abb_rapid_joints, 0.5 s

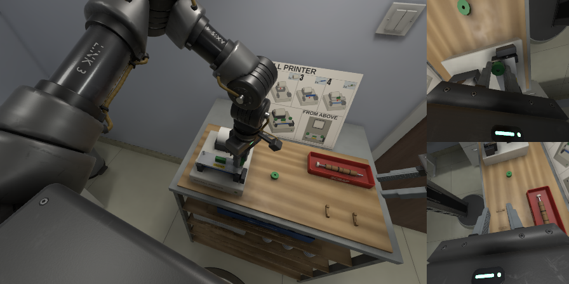R joints 103 57 -108 104 -48 38 -128, 498 -246 200, -9 70 -71, 99 13 0, 36. L joints 116 9 -128 111 -51 12 -103, 472 108 122, 0 0 -100, -93 36 0, 26. Torso joints 732. Base. Camera 121 35 606, 60 29 -75, 44 -90 0
T_ROB_R: MoveAbsJ [103.4,56.9,-108.0,103.5,-47.6,38.2,-128.0], vmax, fine, tool0;
T_ROB_R: g_MoveTo 35.8;
T_ROB_L: MoveAbsJ [115.5,9.1,-127.7,111.3,-50.9,12.5,-103.0], vmax, fine, tool0;
T_ROB_L: g_MoveTo 26.1;
Set_torso [732.2];
Set_base [0.0,0.0,0.0];

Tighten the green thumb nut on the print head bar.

T_ROB_R: MoveAbsJ [103.4,56.8,-108.1,103.4,-47.6,38.2,-128.1], vmax, fine, tool0;
T_ROB_L: MoveAbsJ [116.2,8.4,-129.1,111.1,-49.3,12.7,-155.8], vmax, fine, tool0;
T_ROB_L: g_MoveTo 14.2;
